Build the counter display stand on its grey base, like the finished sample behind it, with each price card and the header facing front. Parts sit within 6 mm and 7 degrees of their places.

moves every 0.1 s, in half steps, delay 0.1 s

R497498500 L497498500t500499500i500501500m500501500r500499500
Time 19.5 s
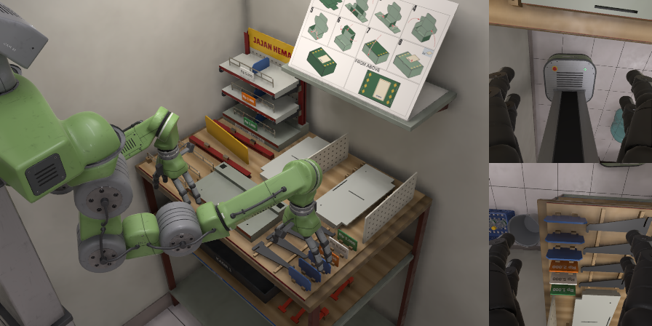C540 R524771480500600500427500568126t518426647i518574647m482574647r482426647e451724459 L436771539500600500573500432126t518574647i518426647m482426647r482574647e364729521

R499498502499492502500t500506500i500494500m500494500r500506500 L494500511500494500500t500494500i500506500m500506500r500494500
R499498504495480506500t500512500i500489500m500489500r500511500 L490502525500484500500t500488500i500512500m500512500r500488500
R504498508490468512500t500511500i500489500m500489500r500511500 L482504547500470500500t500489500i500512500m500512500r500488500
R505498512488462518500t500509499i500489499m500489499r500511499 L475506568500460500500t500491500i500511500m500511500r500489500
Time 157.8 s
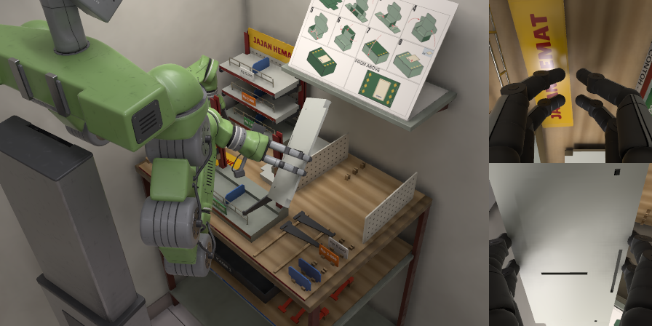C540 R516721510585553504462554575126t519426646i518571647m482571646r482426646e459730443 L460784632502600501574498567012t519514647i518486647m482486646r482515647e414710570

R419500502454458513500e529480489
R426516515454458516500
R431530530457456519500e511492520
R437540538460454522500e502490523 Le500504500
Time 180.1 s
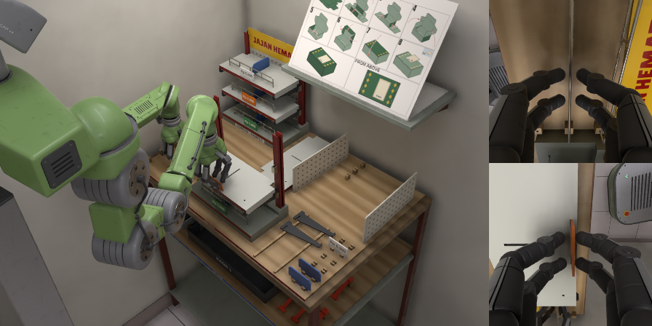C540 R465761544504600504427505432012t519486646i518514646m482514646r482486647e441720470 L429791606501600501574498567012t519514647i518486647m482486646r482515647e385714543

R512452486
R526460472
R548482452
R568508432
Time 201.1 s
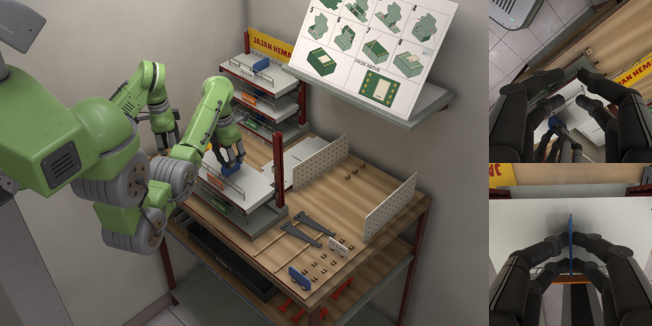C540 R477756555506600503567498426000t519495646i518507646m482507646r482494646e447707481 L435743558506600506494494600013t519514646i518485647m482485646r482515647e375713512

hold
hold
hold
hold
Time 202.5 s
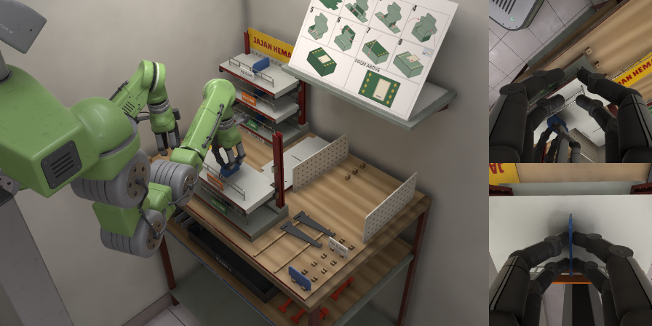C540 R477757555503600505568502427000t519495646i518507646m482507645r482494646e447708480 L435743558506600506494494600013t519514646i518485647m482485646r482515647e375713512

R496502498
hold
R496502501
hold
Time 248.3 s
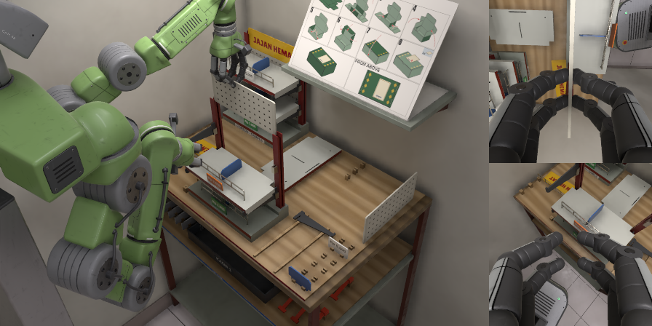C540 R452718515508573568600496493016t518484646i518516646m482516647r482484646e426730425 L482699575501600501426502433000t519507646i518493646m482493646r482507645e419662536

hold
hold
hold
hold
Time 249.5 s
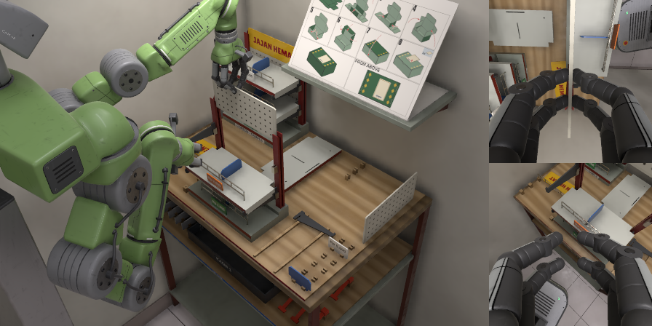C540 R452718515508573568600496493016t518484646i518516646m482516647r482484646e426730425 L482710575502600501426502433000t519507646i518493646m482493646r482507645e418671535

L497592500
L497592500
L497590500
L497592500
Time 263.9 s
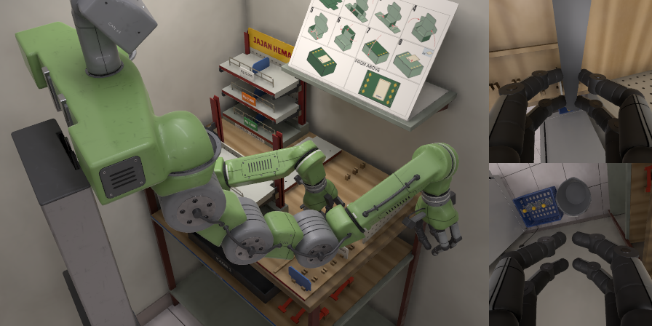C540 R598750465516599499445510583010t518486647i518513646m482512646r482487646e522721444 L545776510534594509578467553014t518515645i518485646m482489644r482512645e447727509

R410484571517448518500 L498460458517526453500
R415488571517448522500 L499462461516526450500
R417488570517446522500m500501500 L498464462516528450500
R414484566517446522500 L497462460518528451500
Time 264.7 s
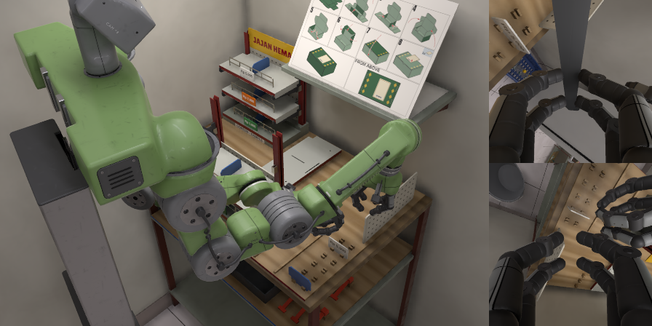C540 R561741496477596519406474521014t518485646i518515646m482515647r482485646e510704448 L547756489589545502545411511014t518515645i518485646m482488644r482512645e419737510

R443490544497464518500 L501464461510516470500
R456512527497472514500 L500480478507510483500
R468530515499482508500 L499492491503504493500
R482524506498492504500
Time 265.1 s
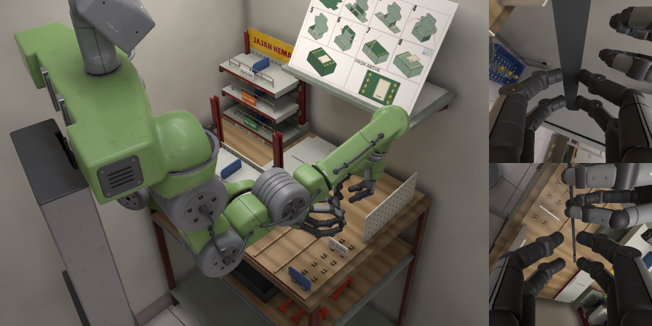C540 R553743501467594512406466505014t518485646i518515646m482515647r482485646e509697452 L548752486593536498536407505014t518515645i518485646m482488644r482512645e416738511

hold
Lt500476487r500471484
hold
hold
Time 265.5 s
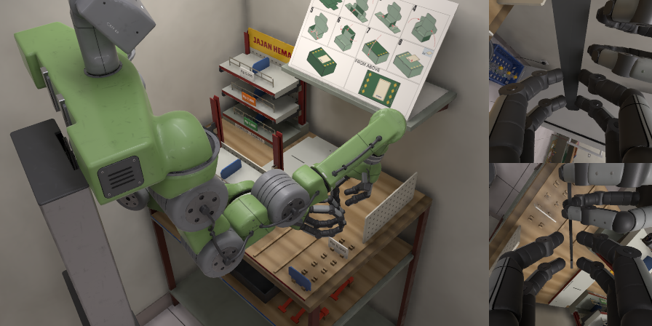C540 R552744501466594511406466505014t518485646i518515646m482515647r482485646e509698453 L548752485593536498536407505014t518515645i518485646m482488644r482512645e416738511

hold
L498498499
R500498500
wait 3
R493510501
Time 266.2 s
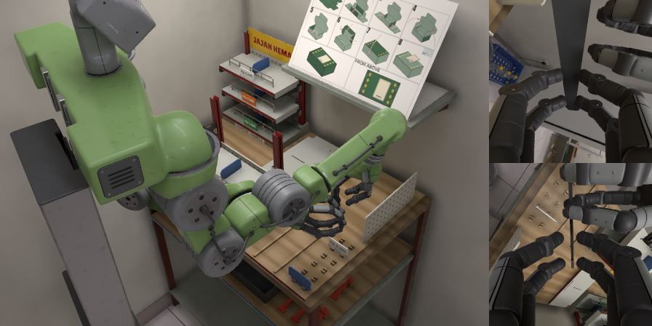C540 R553744501466594511406466505014t518485646i518515646m482515647r482485646e510698453 L548752485593536498536407505014t518515645i518485646m482488644r482512645e416738511

R488522502502498501500
R484528502
R486524503 Li500536478m500527486
R490514503
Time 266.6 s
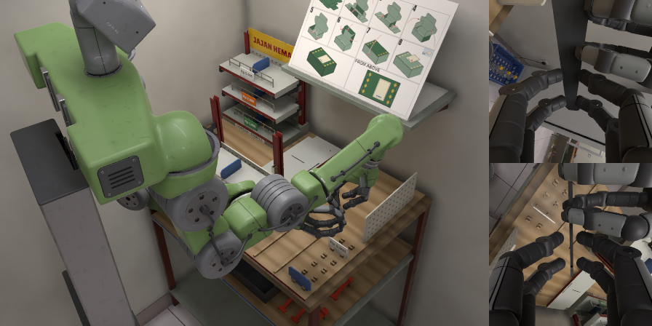C540 R551749502466593511406465503014t518485646i518515646m482515647r482485646e508703452 L548752485593536498536407505013t518515645i518485646m482488644r482512645e416738511

hold
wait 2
Rt500505500i500495500m500494500r500505500 Lt500475486
hold
Rt500505500i500495500r500505500
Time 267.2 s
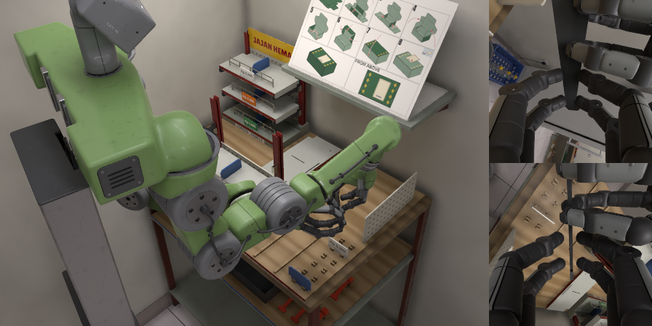C540 R550750502466593511406465503010t518487647i518513647m482513647r482487647e508703452 L548752485593536498536407505013t518515645i518485646m482488645r482512645e416738511

Rt500505500i500495500m500494500r500505500
Rt500505500i500495500m500494500r500505500
Rt500505500i500497500m500499500r500505500 Lr500472485
Rt500505497i500492496m500491495r500508496
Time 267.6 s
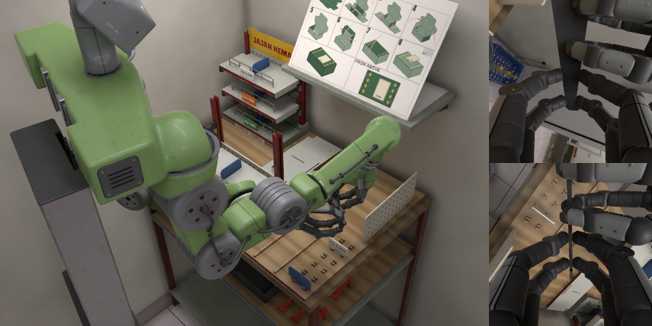C540 R550750502466593511406465503001t518492647i518509648m482509648r482492647e508703452 L548752485593536498536407505013t518514645i518485646m482488645r482512645e416738511

Rt500515491i500478487m500476486r500521487
Rt500523485i500466477m500464476r500532478
Rt500525484i500464475m500463474r500534476
Rt500524485i500465476m500464475
hold
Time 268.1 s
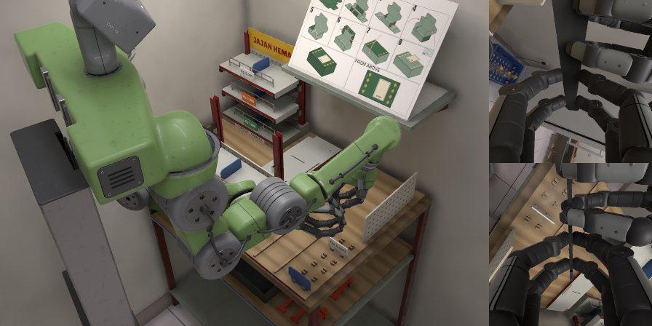C540 R550750502466593511406465503000t518494646i518507646m482507646r482494645e508703452 L548752485593535498536407505013t518515645i518485646m482488645r482512645e416738511

Rr500533477
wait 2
Lt500487494i500520491m500514494r500485494
L496498500t500499500i500501500m500501500r500499500
Lt500501500i500499500m500499500r500501500
Lt500501500i500499500m500499500r500501500
Lt500501499i500499499m500499499r500501499
Lt500502500i500498500m500498500r500502500
R496498498499500502500 Lt500506500i500494500m500492500r500507500
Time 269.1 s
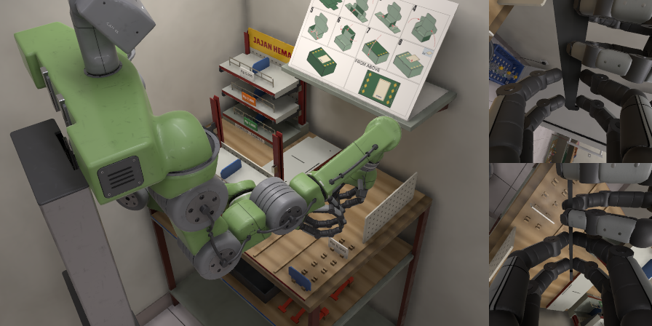C540 R550750502466593511406465503000t518494646i518507646m482507646r482494645e508703452 L547752485593536498536407505020t518518645i518482646m482485645r482515645e416738511

L494498500t500506501m500492501r500508501
R498498499 L478492500t500504501
L459484500
L437480507497490503500m500498501r500502501
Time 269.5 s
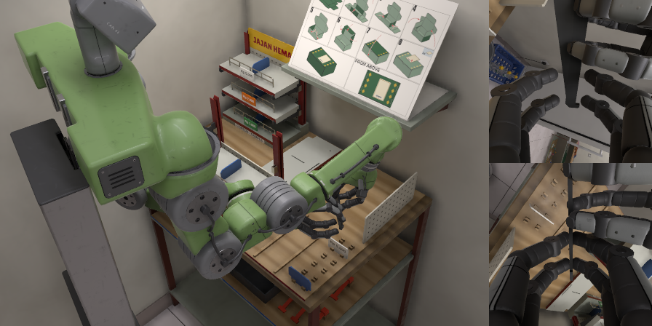C540 R550750502465593511407464504000t518494646i518507646m482507646r482494645e508703452 L542750486593536498536407505031t518524646i518477646m482478646r482523646e413738512

L426480513493476506500
L421486524495464507500
L420490536500454506500
L420492552500448506500
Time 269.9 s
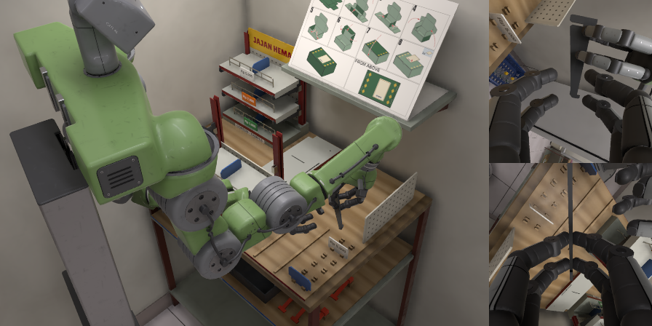C540 R550750502465593511407464504000t518494646i518507646m482507646r482494645e508703453 L526747492589540522537409517031t518524646i518477646m482477647r482524647e405736518

L420494564497444507500
L418496579493442508500
L420496590487444505500
L429496600481446505500
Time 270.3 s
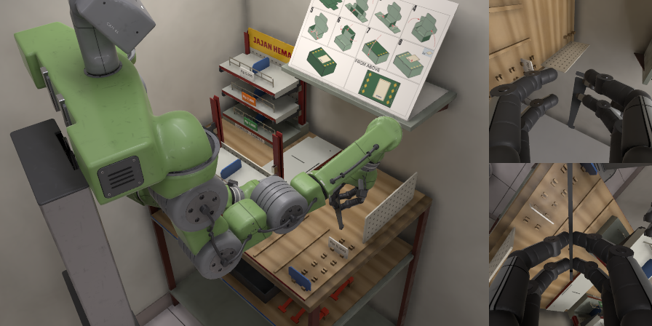C540 R550750502465593511407464504000t518494646i518507646m482507646r482494645e508703453 L511747508575546547532412534031t518524646i518477646m482477647r482524647e402734522

L438496609477446504500
L449496615475444503500
R496498500501502498500 L458496619472444504500
R481498505503512497500 L469498617469444502500
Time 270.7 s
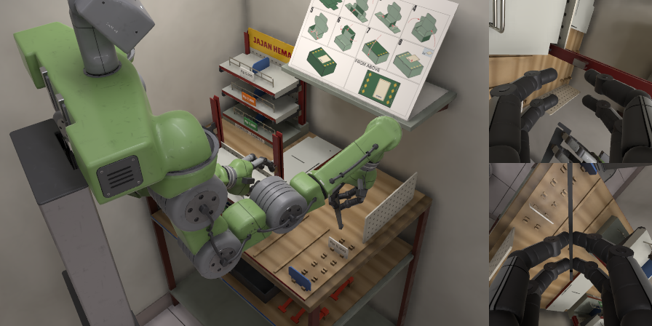C540 R550750502466593511406465504000t518494646i518507646m482507646r482494645e508703452 L500746531554558562517421559031t518524646i518477646m482477647r482524647e397732518

R461496512506522496500e462532482 L479502619467444502500
R434488523508530490500e434536475 L491508617466446503500
R414480536506534485500e418534473 L501514613464448503500
R408476545500536478500e417532481 L514524607464448503500
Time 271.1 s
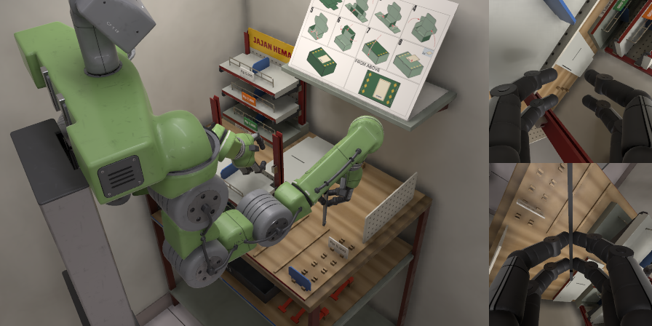C540 R536747508478595523407473524000t518494646i518507646m482507646r482494645e496710448 L497749558526576560488441580031t518524646i518477646m482477647r482524647e408732509

R411476548495538474500 L524534605462450504500
R413476549494542474500 L536548601461452506500
R411476548491542475500 L541562599459456505500
R405470552489540480500 L537578595459460505500
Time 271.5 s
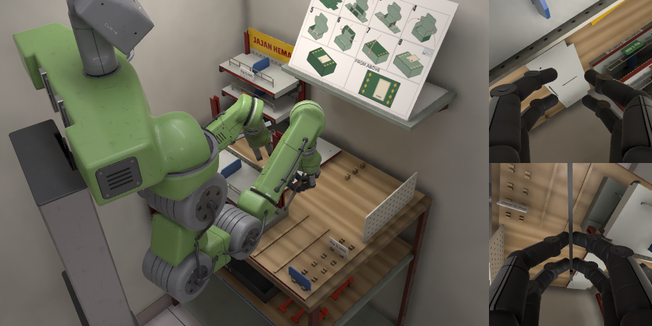C540 R521743517501598521413491548000t518494646i518507646m482507646r482494645e482716447 L503759575507590544465461585031t518524646i518477646m482477647r482524647e433731518

R403462557487538488500 L527586591458464502500
R414462558486536498500 L514588581458464498500
R432472554484532507500 L504582575457464495500
R463498543491524507500 L497566559463466496500
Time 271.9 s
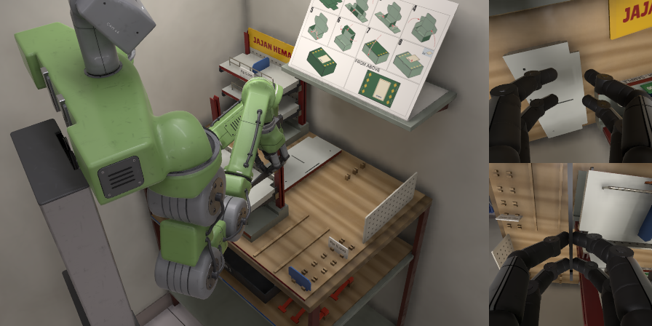C540 R504737529509599509428500569000t518494645i518507646m482507646r482494645e477708457 L507778592499599515444487581031t518524646i518477646m482477647r482524647e448728534

R489520528496514505500e506492528 L498544542471472497500
R500520511e504498510 L499522519484482498500
Re503498503 L499504502
hold
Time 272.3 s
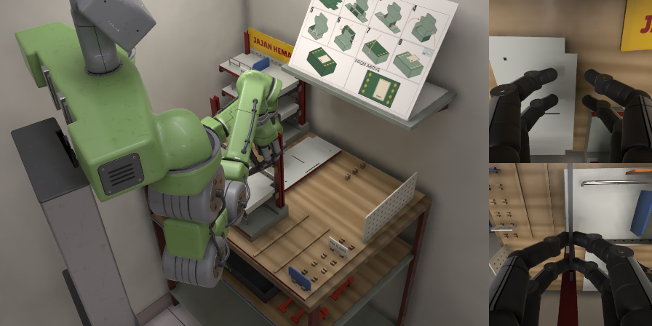C540 R503740534507600506432501573000t518494645i518507646m482507646r482494645e478707461 L507784597499600501433498574031t518524646i518477646m482477647r482524647e452726543

hold
R499498497500500500500
hold
hold
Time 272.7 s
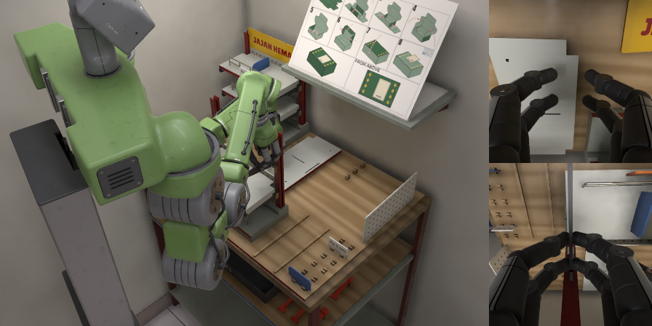C540 R502740533507600506432500573000t518494645i518507646m482507646r482494645e478707461 L506784597499600501433498574031t518524646i518477646m482477647r482524647e451726543

L501500498
hold
hold
hold
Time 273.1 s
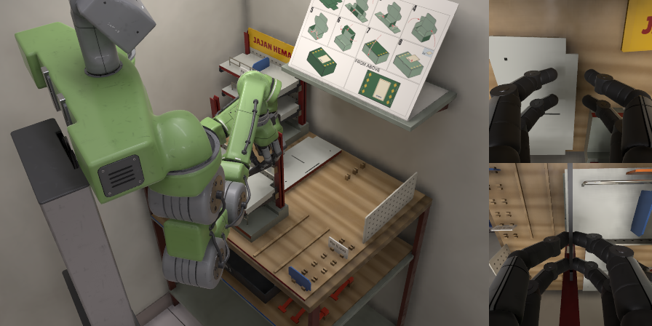C540 R503740533507600506432500573000t518494645i518507646m482507646r482494645e478707461 L507784597499600501433498574031t518524646i518477646m482477647r482524647e451726543

hold
R503502499501500503500
R507504499
R507502499501498503500
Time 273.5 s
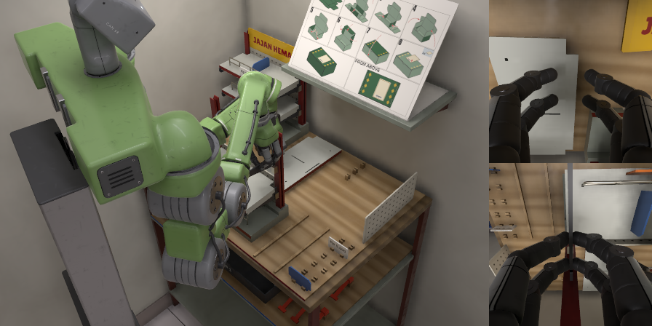C540 R503740533506600507432499573000t518494645i518507646m482507646r482494645e478708461 L507784597499600501433498574031t518524646i518477646m482477647r482524647e452726543

hold
R499498497502500501500
Rm500464476r500533479
hold
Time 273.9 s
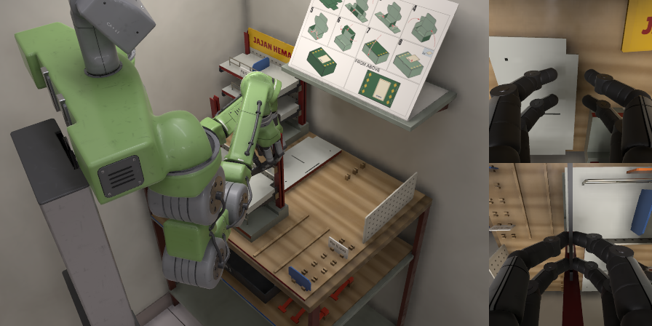C540 R504740533505600507432498573000t518494645i518507646m482507646r482493646e479708461 L507784597499600501433498574031t518524646i518477646m482477647r482524647e451726543

hold
hold
R500498496
R500498494
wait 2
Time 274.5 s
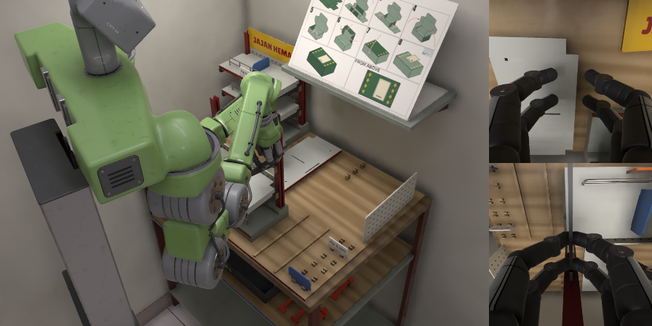C540 R504740533505600507432498573000t519494645i518507646m482507646r482493646e479708461 L507784597499600501433498574031t518524646i518477646m482477647r482524647e452726543

hold
R499500497
R500502496500498500500
R500506496
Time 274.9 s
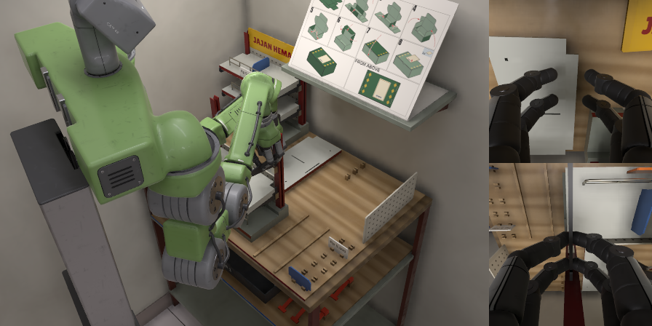C540 R504741533505600507432498573000t519494645i518507646m482507646r482493646e479708461 L507784597499600501433498574031t518524646i518477646m482477647r482524647e451726543

R500512496e500502500
R499526497e500506496
R499540497e500514494
R499530497e502512496
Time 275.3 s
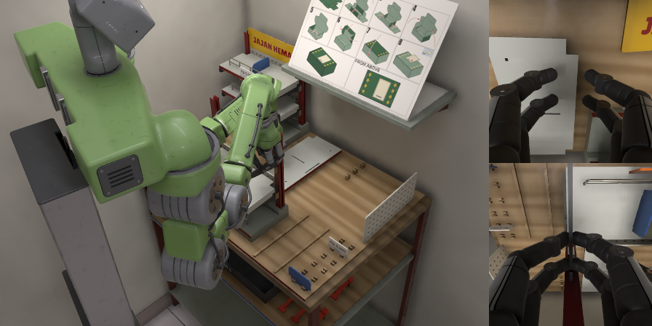C540 R504746533505600507431498572000t519494645i518507646m482507646r482493646e478710460 L507784597499600501433498574031t518524646i518477646m482477647r482524647e452726543

Re503504499
hold
hold
hold
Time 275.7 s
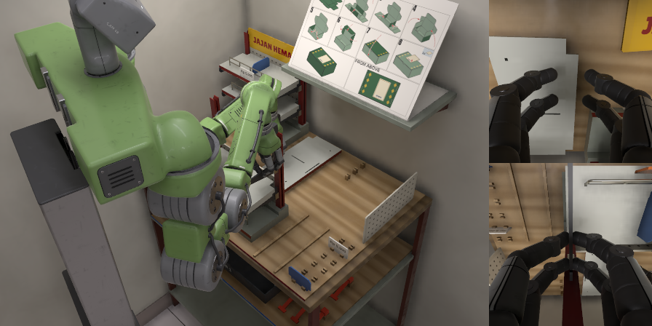C540 R504747533505600508431498572000t518494646i518507646m482507646r482493646e478711459 L507784597499600501433498574031t518524646i518477646m482477647r482524647e452726543

Lt500510502i500490502m500490502r500510502
Lt500537502i500464502m500464502r500535502
Lt500559492i500438492m500441493r500559493
Lt500561482i500435482m500438483r500562483
Lt500543479i500452479m500452479r500549479
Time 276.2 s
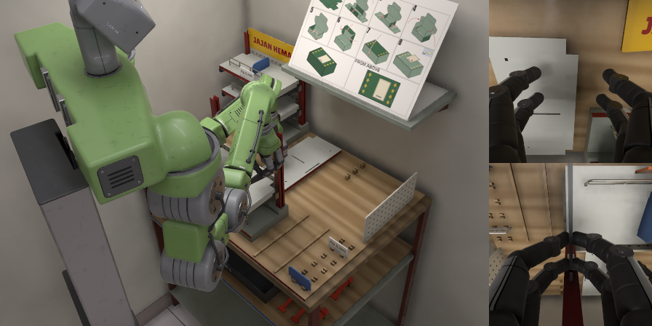C540 R504747533505600508431498572000t518494646i518507646m482507646r482493646e478711459 L507784597499600501433498574120t518569646i518433647m482435647r482565647e452726543

hold
Lr500512492
Lt500504495m500496497
Lt500502497
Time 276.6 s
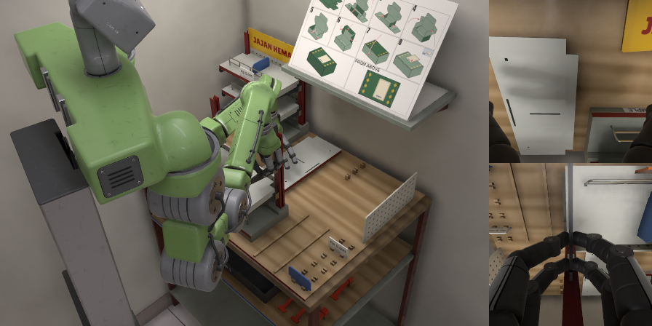C540 R504747533505600508431498572000t519494646i518507646m482507646r482493646e478711459 L507784597499600501433498574126t518600628i518398629m482399630r482602629e452726543

Rt500514493i500478489m500479489r500520490 L505502493t500489509i500506504m500506504r500494503
R500500496t500501499i500498499m500498499r500502499 L517514485500498496500t500488510i500512508m500513508r500488507
Rt500499500i500501500m500501500r500499500 L531530478503496493500i500513508m500513508r500488507
Rt500499500i500501500m500501500r500499500 L538550475509494489500t500489508i500512508m500512508r500488508
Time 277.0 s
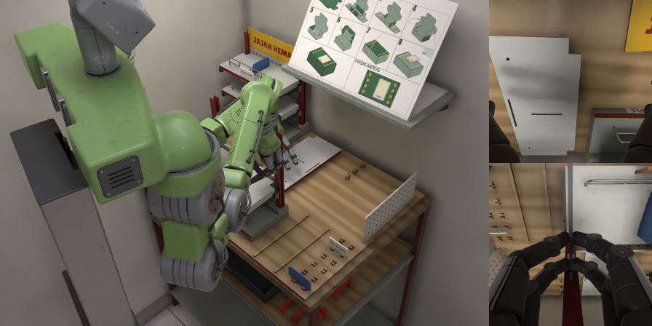C540 R504747533505600508431498572000t518493646i518509646m482508646r482492646e478711459 L509787596501600501432500573126t518590636i518405634m482407634r482594634e452727542

Rt500499500i500501500m500501500r500499500 L544552477510494491500t500496503i500510506m500506504r500489507
Rt500498500i500502500m500502500r500498500 L547534487t500496503i500506504m500505504r500495504
Rt500493500i500506500m500507500r500493500 L550500503502502501500t500497502i500506504m500505504r500495504
L552472515497506507500t500496502i500507504m500508504r500493503
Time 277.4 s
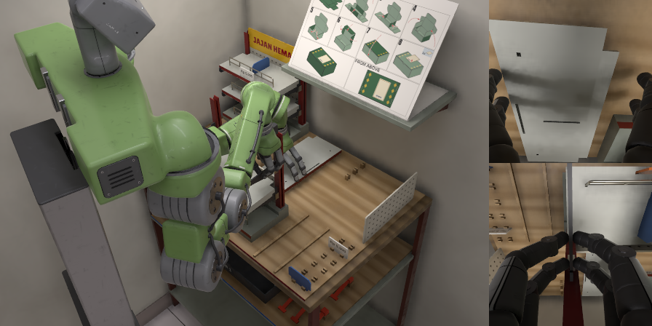C540 R504747533505600507431498572006t518489646i518512647m482511647r482489646e478711459 L520795593504600506430499572126t518583641i518417641m482416641r482584641e457727541

R499488497m500505500 L546464519494506510500t501500500i500501500m500503501r500498501
R496468494m500502500 L531482515494504508500t500496502i500508503m500509504r500491504
R499454487 L513502505496502505500t500488505i500519507m500520507r500480507
R509454473502502496500 Lt500499500i500499500m500500501r500499500
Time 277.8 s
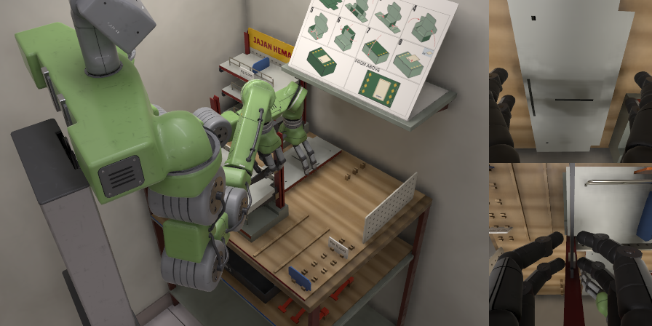C540 R504743533505600508431498572015t518485646i518516647m482516647r482484646e478708459 L527791596498600502432497574126t518580643i518422644m482423644r482577644e467718548

R531466456505504493500 L499498497t500504498m500493497r500507497
R561490436509506489500e505528457 Le502496501
R585512425507506488500
R597526421504506491500 Li500498499
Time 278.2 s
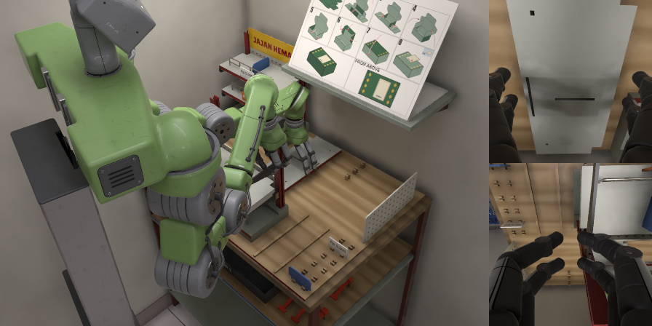C540 R513738523511599512433499574015t518485646i518516647m482516647r482484646e479711450 L527792596498600502433498574126t518581643i518421643m482421644r482579643e467717548

R605528428500506494500
R607530434497508497500
R609528441496510498500e531500493
R608528443494512500500e539494501
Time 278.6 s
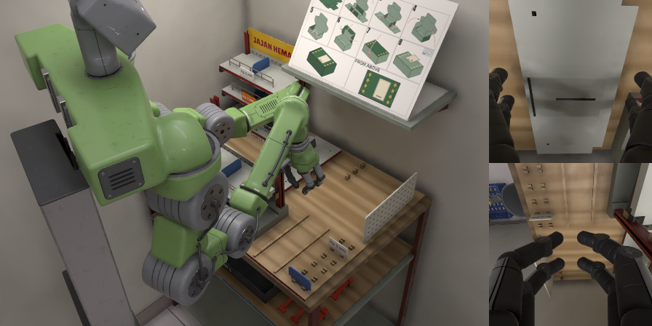C540 R535744509515598511437500578015t518485646i518516647m482516647r482484646e484714445 L527792596498600502433497574126t518581642i518420643m482420643r482580643e468717549

R610526443492512499500
R609530441491514501500
R609530439491514501500
R609532439492514499500
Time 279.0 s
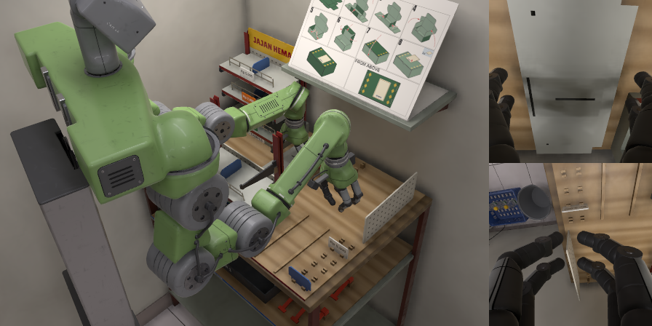C540 R557750497514599505444504583015t518485646i518516647m482516647r482484646e494713447 L527792596498600502432497574126t518581642i518420643m482420643r482580643e467717549

R607532438492514499500
R606532437492514499500
R606532437492514499500
R606532437493512497500
